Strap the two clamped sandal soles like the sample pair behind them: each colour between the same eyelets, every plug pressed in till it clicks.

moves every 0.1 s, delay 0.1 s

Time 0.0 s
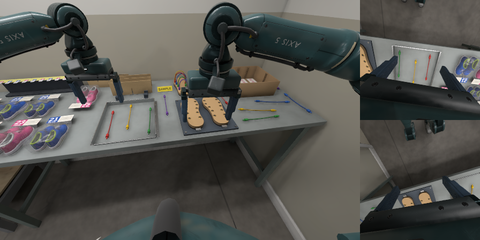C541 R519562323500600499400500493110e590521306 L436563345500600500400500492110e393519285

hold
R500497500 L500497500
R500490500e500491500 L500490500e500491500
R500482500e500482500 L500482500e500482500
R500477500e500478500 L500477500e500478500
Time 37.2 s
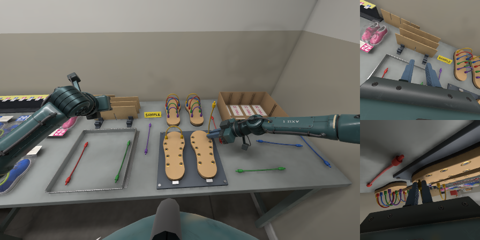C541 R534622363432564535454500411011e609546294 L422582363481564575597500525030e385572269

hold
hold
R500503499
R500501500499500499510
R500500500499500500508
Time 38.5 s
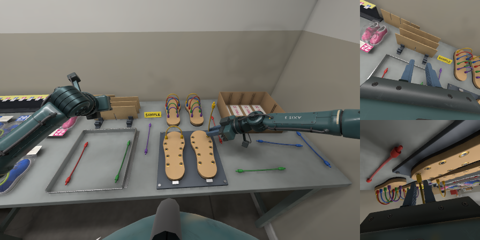C541 R533617364432564535454500411019e609541295 L422582363481564574597500525030e385572269

hold
R500500500500500500482
hold
hold
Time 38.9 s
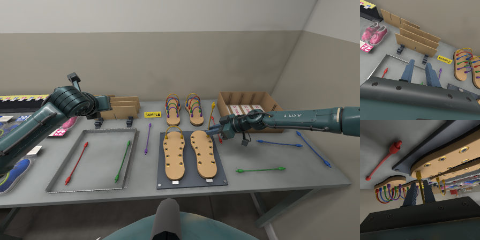C541 R532616364432564535454500411010e609541295 L422582363481564574597500525030e385572269

hold
R500501500
R500511499499500499500
R500520498
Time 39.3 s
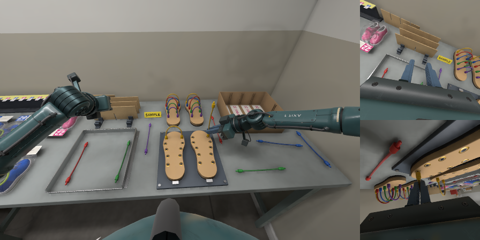C541 R532617364432564535454500411005e608541295 L422582363481564574597500525030e385572269

R501523497498499498500
R501522496
R501522496
R502522496
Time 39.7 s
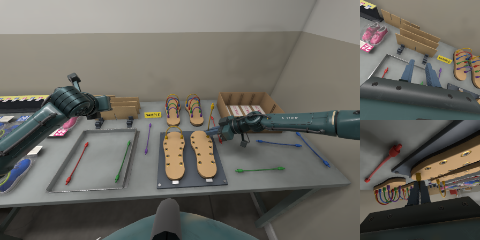C541 R532619365431563535455501411005e609544296 L422582363481564575597499525030e386572270

R503522496
R503520496
R501511498497500498500
R500501500499500499500
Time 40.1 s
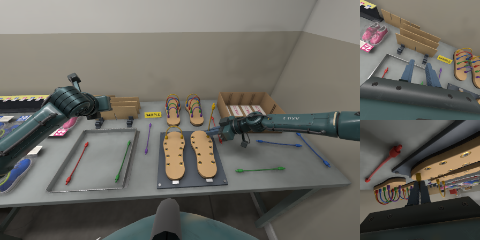C541 R533618364431563535455500411005e609543295 L422582363481564575597499525030e386572269

R499499501
hold
hold
hold
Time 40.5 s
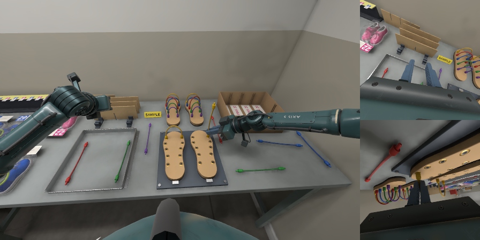C541 R532617364431564535455500411005e609542295 L422582363481564574597500525030e385572269

hold
R500502501500501500511
hold
hold
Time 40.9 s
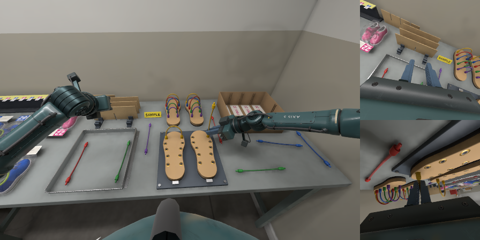C541 R532618364432564535454500411015e609542295 L422582363481564574597500525030e385572269

hold
R500500500500500500505
R506494497
R513486493
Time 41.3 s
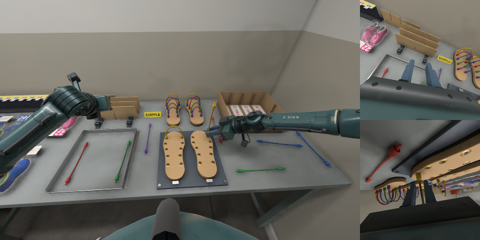C541 R532618364432564535454500411021e609541294 L422582363481564574597500525030e385572269

R514474488505506503500 L500500500
R509462484511514508500
R503462483515518513500
R499468486517518516500
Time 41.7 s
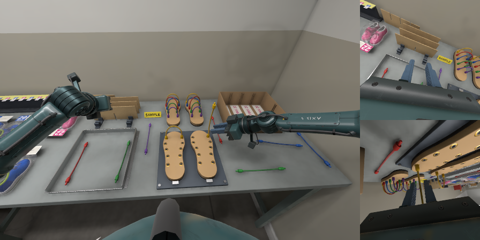C541 R537607359433557547445504417021e617536286 L422582363481564574597500525030e385572269

R499475490518518518509e516537470
R500479493520516519500e507534481
R499481494522513519500
R498482496525513520500
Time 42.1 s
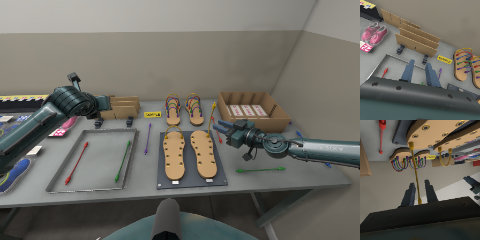C541 R537594354440518578422507438030e624551273 L422582363481564574597500525030e385572269

R498483497528513522500
R499485499528512521500
R500486501527510518500e472534520
R500486503520508513500
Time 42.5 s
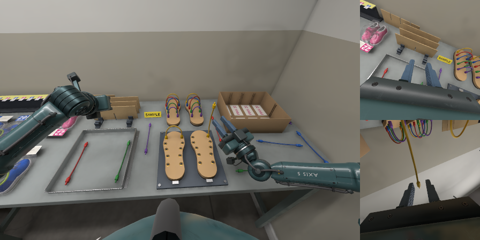C541 R536586353458468585410502456030e615566280 L422582363481564574597500525030e385572269

R499486504513505508500
R500491504506503504500
R500497502
hold
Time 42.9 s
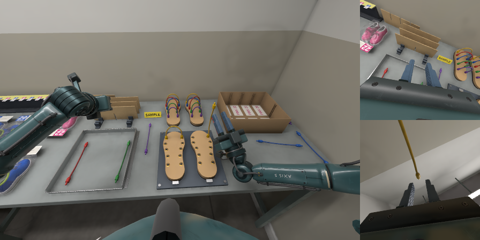C541 R536582355468450580407500462030e611570282 L422582363481564574597500525030e385572269

hold
hold
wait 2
R496499511
R493498522500500501500
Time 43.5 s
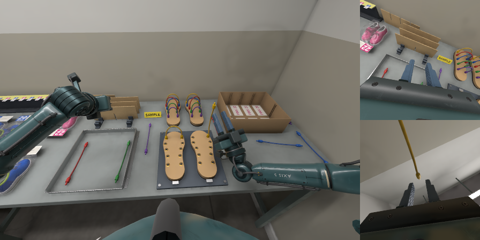C541 R536582355467450580407500462030e611570282 L422582363481564574597500525030e385572269

R492498524
R493499521499500501470
R496499512
R498500504
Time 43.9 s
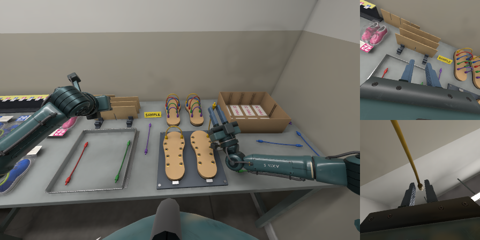C541 R533581365468450581407498462020e606571287 L422582363481564574597500525030e385572269

hold
hold
hold
R500500499500501499500
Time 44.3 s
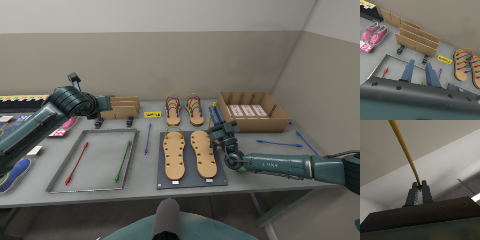C541 R533581365468450581407498462011e606571287 L422582363481564574597500525030e385572269

R496502499499503492500
R491503499497506484500e503493502
R486506499496509476500e503491503
R483508498497511470500e501493503
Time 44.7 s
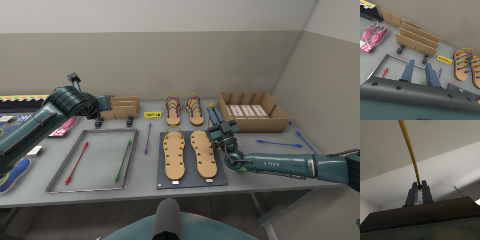C541 R529582365465460585406518470012e607569288 L422582363481564574597500525030e385572269

R482509498498512466500e498494505
R481508497500512465500e495495508
R480509496502511463500e491496511
R480510496503511462500e488496513
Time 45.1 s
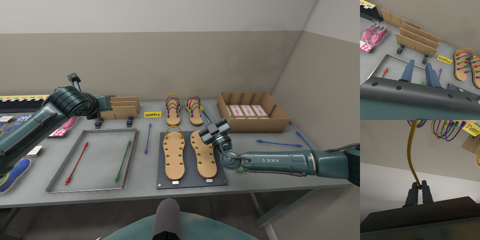C541 R520586363465479591425564486012e605567291 L422582363481564574597500525030e385572269

R481512496504510461500e486496514
R481514495505508460500e484496515
R482515495506505459500e484494515
R484516495505503459500e484493514
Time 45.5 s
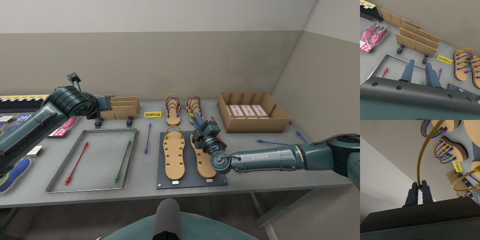C541 R512592361467492594474596498012e598565298 L422582363481564574597500525030e385572269

R486518494504502459500e484492513
R487519493503501459500e484489514
R489519494501499458500e484486514
R491519494499498458500e483483514
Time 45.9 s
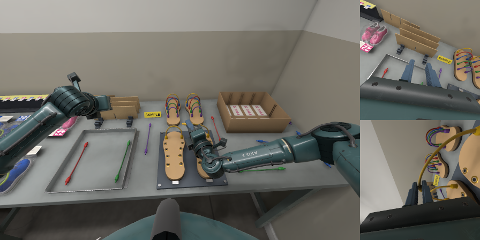C541 R507600358468509594536593503012e591560304 L422582363481564574597500525030e385572269

R494519492497499459500e482482514
R496519491494500460500e477481515
R499519492492501460500e472481515
R503518492490503460500e467482514
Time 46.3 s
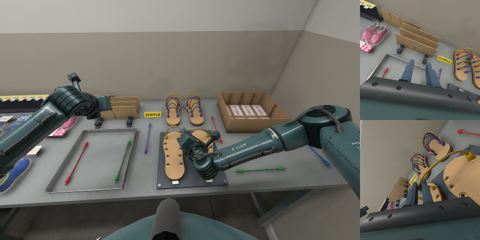C541 R505608355480533592583556498012e580552310 L422582363481564574597500525030e385572269

R506516491490506463500
R508514492490508467500
R507510493492507474500
R505506495494506482500
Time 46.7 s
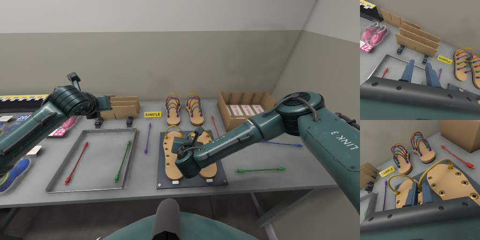C541 R508614351509549587599508485012e567548314 L422582363481564574597500525030e386572269

R503503498497504491500
hold
hold
hold
hold
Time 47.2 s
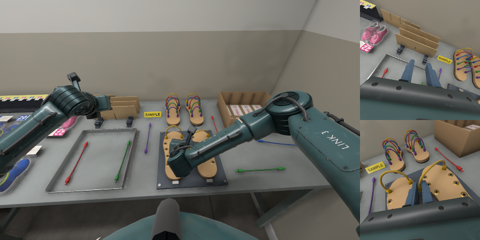C541 R509615351516550585598500482012e564548314 L422582363481564574597500525030e385572269

hold
R506499511
R512500523
R515501528
R514503526
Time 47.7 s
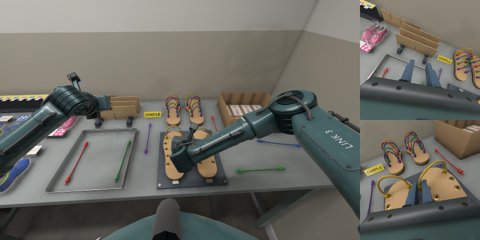C541 R512615358516550585598500482012e567547314 L422582363481564574597500525030e385572269

R509506517
R504508507
R501508503
R500507502
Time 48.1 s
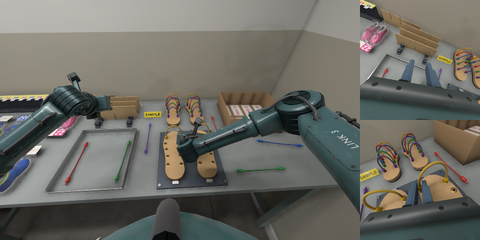C541 R516618364516550585598500482012e569548313 L422582363481564574597500525030e385572269

R500508500
R501510499
R500509499
hold
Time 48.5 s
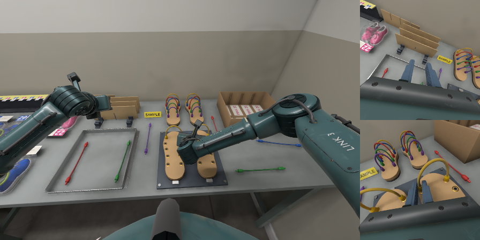C541 R516620364516549586598500482012e568550314 L422581363481564575597500525030e385572269

hold
R500503499
R500501500498500500510e498495501
R500500500499500500507e498495501
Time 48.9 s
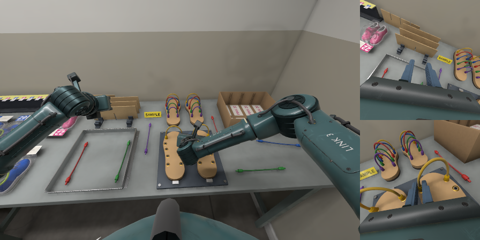C541 R516621364516550585598500482016e568549313 L422582363481564574597500525030e385572269

R500499500e500499500
hold
R500499500
R500493499
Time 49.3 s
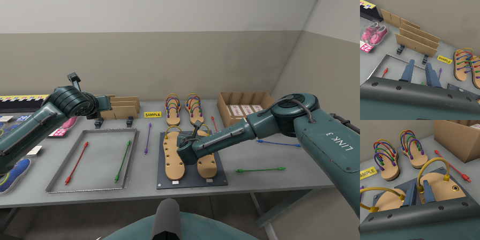C541 R516621364516550585598500482019e567549313 L422582363481564574597500525030e385572269

R500487499
R499488499
R499493499
R499497499
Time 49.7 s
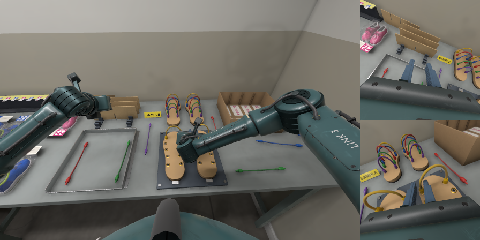C541 R516616363516550585598500482019e569547314 L422582363481564574597500525030e385572269

R500499500
hold
R500500500500500500482
hold
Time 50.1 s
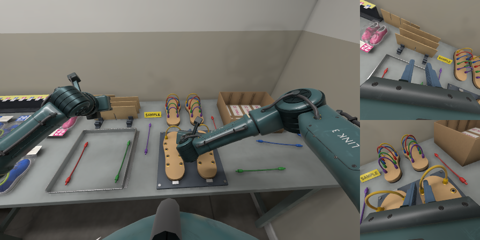C541 R515616363516550585598500482013e569546314 L422582363481564574597500525030e385572269

hold
hold
R500502500
R501511500499500500500
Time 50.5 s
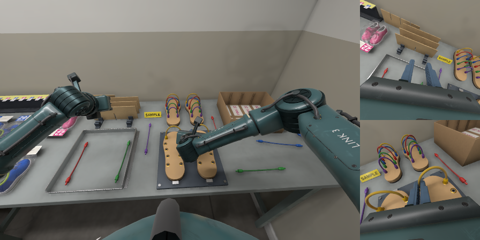C541 R515616363516550585598500482005e569547314 L422582363481564574597500525030e385572269

R502520500497500500500
R502522499
R502523497495499500500
R502520497
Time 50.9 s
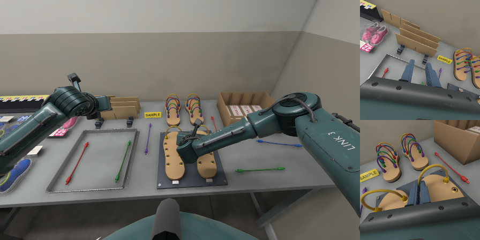C541 R516618365516549586598500482005e568549314 L422582363481564575597500525030e385572270

R502520497
R502520496
R501518496
R501509498496500500500
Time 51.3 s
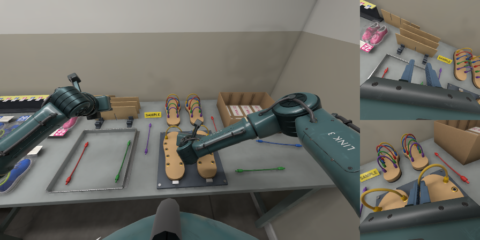C541 R516618364516548586598500482005e568549314 L422582363481564575597500525030e386572269

R500500499497500500500
R500498500498500500500
hold
hold
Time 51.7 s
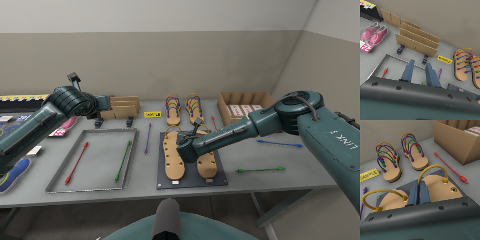C541 R516617363516550585598500481005e569548313 L422582363481564574597500525030e385572269

hold
R500501500500500500511
hold
hold
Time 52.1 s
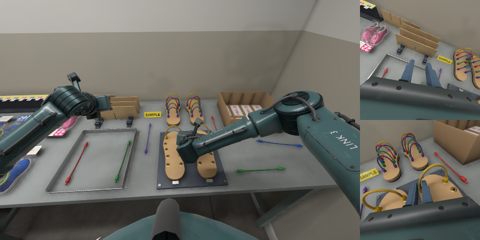C541 R516618363516550585598500481015e569548313 L422582363481564574597500525030e385572269

R499499500
R499498498500500500505
R498493489
R499487480e502490501
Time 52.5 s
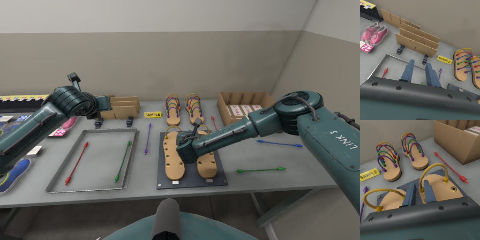C541 R515616361516550585598500482021e569547313 L422582363481564574597500525030e385572269

R509480476500499501500
R524476478501499502509
R543482489502500503500
R558491501502501504500e559491479
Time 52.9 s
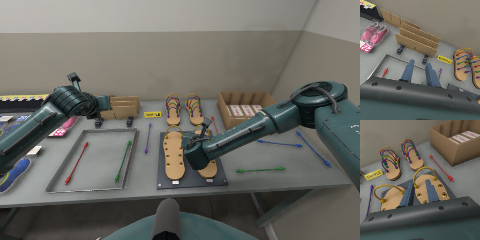C541 R525607353514549586598503483030e581540311 L422582363481564575597500525030e386572269

R565497507501504504500e563499471
R565500508501507504500e560506465
R565501507501511505500e550508464
R565502507500515505500
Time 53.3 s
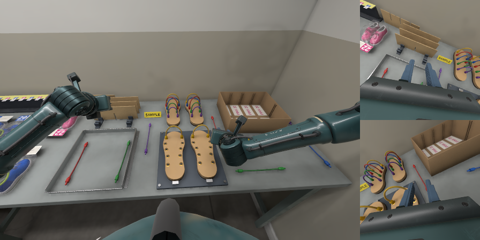C541 R554607356519549585596510472030e606542297 L422582363481564575597500525030e385572269

R564504506498519504500
R565504506497523505500
R565506505496527506500
R564507504494531506500e506498493
